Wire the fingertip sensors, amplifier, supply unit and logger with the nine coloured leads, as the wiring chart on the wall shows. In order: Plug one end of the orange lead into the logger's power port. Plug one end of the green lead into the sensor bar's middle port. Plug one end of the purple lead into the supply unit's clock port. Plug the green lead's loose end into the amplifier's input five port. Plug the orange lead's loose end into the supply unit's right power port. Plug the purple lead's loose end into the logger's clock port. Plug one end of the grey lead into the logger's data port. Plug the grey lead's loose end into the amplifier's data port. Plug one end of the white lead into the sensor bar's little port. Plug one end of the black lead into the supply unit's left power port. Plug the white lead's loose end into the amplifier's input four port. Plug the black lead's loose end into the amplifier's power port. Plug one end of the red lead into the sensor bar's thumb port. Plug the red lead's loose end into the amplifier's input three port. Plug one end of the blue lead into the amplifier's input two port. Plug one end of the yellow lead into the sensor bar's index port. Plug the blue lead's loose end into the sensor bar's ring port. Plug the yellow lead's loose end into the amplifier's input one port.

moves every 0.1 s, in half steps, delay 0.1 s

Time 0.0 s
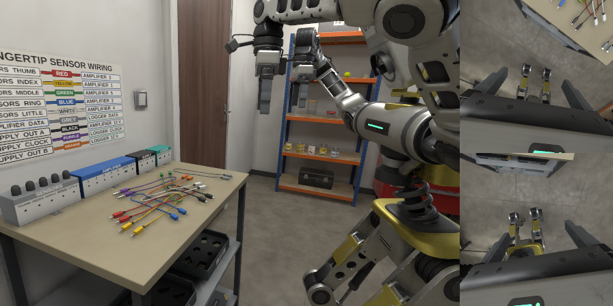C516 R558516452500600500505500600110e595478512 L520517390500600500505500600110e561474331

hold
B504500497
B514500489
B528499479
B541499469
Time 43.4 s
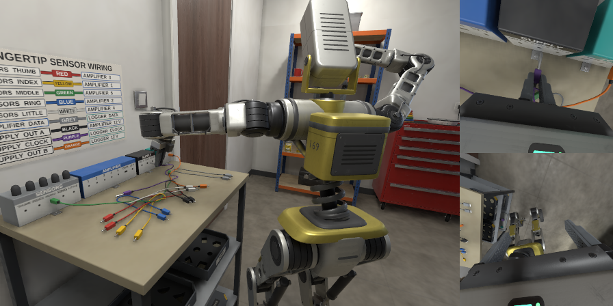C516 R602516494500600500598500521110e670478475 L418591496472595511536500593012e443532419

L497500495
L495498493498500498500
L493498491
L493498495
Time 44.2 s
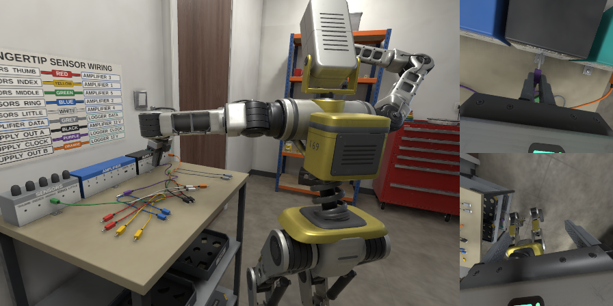C516 R602516494500600500598500521110e670478475 L415591495474596510536500593012e443532418

L489500504
L487500504
L488500502
L489500502
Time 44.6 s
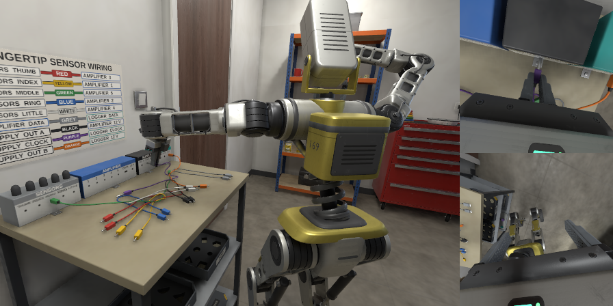C516 R602516494500600500598500521110e670478475 L413591496474596510536500593012e443532420

L488500502
L485500504500500502500
L483502503
L485500504
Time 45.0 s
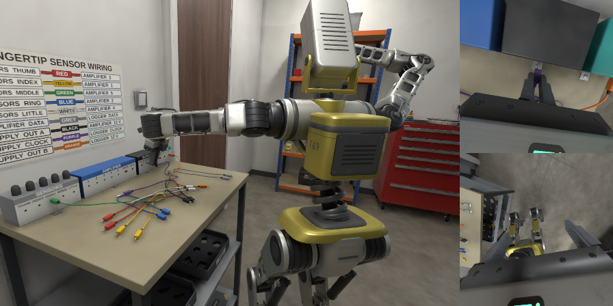C516 R602516494500600500598500521110e670478475 L411591497474596510536500593012e443533421

L485500504
L481500505
L477502506
L472502508
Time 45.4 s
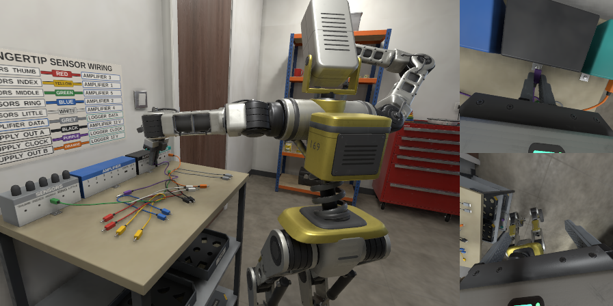C516 R603516494500600500598500521110e670478475 L411591497475596509536500593012e443533422

L468502509
L468502511
L474500508
L479500505
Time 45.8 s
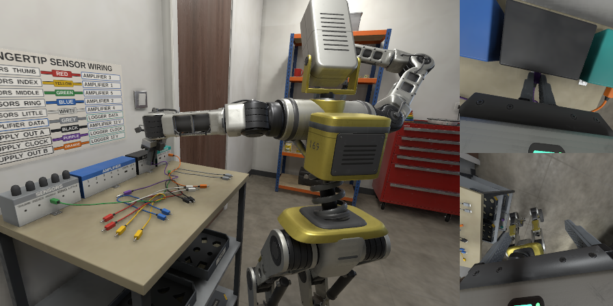C516 R603516494500600500598500521110e670478475 L408591498475596509536500593012e443534424

hold
L479500507
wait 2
L489500502
L498500498503498505510
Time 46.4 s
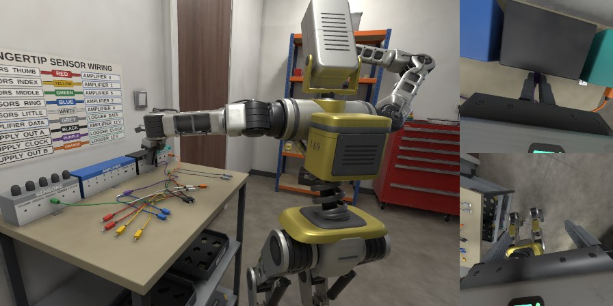C516 R603516494500600500598500521110e670478475 L408591498476597509536501593012e444534425

hold
L502500498
hold
L502498500
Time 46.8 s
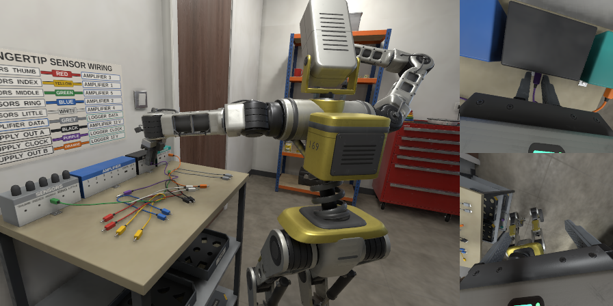C516 R602516494500600500598500521110e670478475 L408591498474596510535500593022e443533423

L504484499
L509468497500502500500
L515460494500504500500
L519458493500510500500
